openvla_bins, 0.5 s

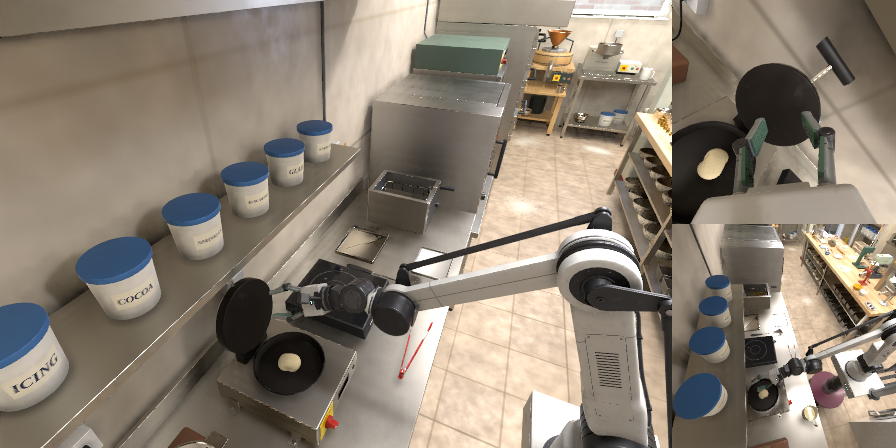R -167 223 1013, -89 18 42, -15 -98 10, 53. Camera 1976, 0 -83 -56

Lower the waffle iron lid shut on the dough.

85 81 110 192 92 123 89
